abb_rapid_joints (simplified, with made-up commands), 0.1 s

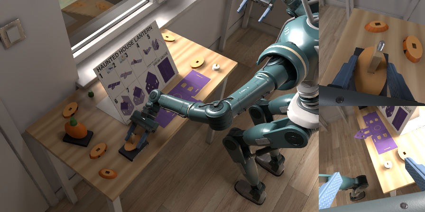R joints 51 41 -24 130 -79 84 -8, 346 -70 281, 5 80 -60, 99 -10 -5, 110. L joints 47 80 -69 84 -149 84 111, 373 705 50, -7 82 -57, 100 7 -1, 50. Torso joints 311. Base. Camera -186 1181 1139, 43 -49 -76, -75 -66 1
T_ROB_R: MoveAbsJ [50.8,40.8,-23.7,129.6,-79.1,84.2,-7.7], v10, fine, tool0;
T_ROB_R: g_MoveTo 110.0;
T_ROB_L: MoveAbsJ [47.0,79.9,-68.7,83.5,-149.5,83.6,111.2], v10, fine, tool0;
T_ROB_L: g_MoveTo 50.3;
Set_torso [311.1];
Set_base [0.0,0.0,0.0];

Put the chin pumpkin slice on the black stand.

T_ROB_R: MoveAbsJ [50.8,40.7,-23.8,129.5,-79.2,84.2,-7.7], v10, fine, tool0;
T_ROB_L: MoveAbsJ [46.8,79.6,-68.8,83.0,-149.6,83.1,111.3], v30, fine, tool0;
T_ROB_L: g_MoveTo 45.4;
